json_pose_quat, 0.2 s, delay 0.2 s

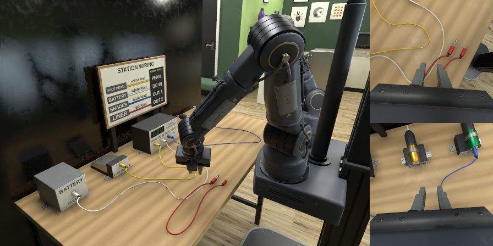R 533 -212 953, 46 -7 -88, -15 -99 0, 24. L 319 322 915, 19 -42 -89, -91 -42 0, 24. Base. Camera -54 914 1398, 53 -75 -39, -82 -57 -1
{"right": {"position": [0.533, -0.212, 0.953], "rotation": [0.020, 0.967, -0.072, 0.242], "gripper": 0.024}, "left": {"position": [0.319, 0.322, 0.915], "rotation": [0.129, 0.818, -0.523, 0.201], "gripper": 0.024}, "base": [0.000, 0.000, 0.000]}

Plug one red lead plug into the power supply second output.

{"right": {"position": [0.515, -0.310, 0.965], "rotation": [0.025, 0.965, -0.099, 0.243]}, "left": {"position": [0.292, 0.281, 0.902], "rotation": [0.161, 0.710, -0.663, 0.174]}}
